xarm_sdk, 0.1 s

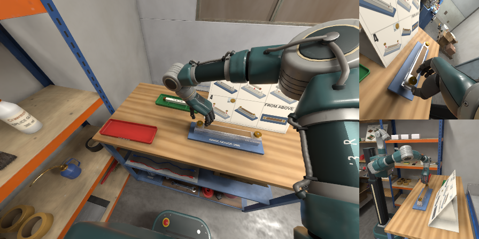R 507 2 115, 1 0 -100, -3 -100 0, 43, tips 15 18 124, 21 76 126, 4 76 125, -12 76 122, -27 77 110. Base. Camera 131 16 519, 65 14 -75, 21 -98 0
arm.set_servo_cartesian([507.0, 2.2, 115.3, 179.9, -0.7, -1.5])
arm.set_gripper_position(379)
arm.move_thumb(15.3, 17.9, 123.9)
arm.move_index(21.4, 75.6, 125.7)
arm.move_middle(4.3, 75.7, 125.5)
arm.move_ring(-12.5, 75.7, 122.0)
arm.move_little(-27.2, 77.4, 109.7)
base.move(0.0, 0.0, 0.0)

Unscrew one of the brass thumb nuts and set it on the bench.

arm.set_servo_cartesian([507.2, 0.1, 96.3, 179.9, -0.7, -1.5])
arm.set_gripper_position(284)
arm.move_thumb(15.9, 30.0, 122.5)
arm.move_index(20.9, 68.3, 124.7)
arm.move_middle(4.3, 72.8, 125.0)
arm.move_ring(-12.5, 72.8, 122.0)
arm.move_little(-27.2, 74.4, 108.7)
base.move(0.0, -0.1, 0.0)
